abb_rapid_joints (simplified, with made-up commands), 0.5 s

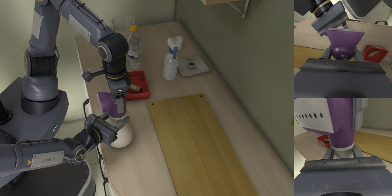R joints 15 49 35 114 -82 -30 13, 461 100 120, 25 95 -16, 97 -25 0, 53. L joints -37 26 -18 84 -11 78 64, 461 94 196, 1 -1 -100, -65 76 -1, 61. Torso joints 396. Base. Camera 801 -516 918, -25 66 -71, 93 37 2
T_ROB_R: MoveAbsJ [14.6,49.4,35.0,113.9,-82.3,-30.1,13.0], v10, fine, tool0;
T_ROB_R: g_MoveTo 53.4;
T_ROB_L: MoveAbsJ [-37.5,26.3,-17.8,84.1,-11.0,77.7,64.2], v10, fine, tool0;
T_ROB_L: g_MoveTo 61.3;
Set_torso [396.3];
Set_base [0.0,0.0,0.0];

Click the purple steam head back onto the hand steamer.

T_ROB_R: MoveAbsJ [14.4,49.3,35.0,113.7,-82.9,-30.0,13.9], v10, fine, tool0;
T_ROB_R: g_MoveTo 43.7;
T_ROB_L: MoveAbsJ [-36.3,27.8,-17.9,87.8,-10.9,72.4,64.0], v40, fine, tool0;
T_ROB_L: g_MoveTo 51.4;
Set_torso [394.9];
Set_base [0.0,0.1,0.0];
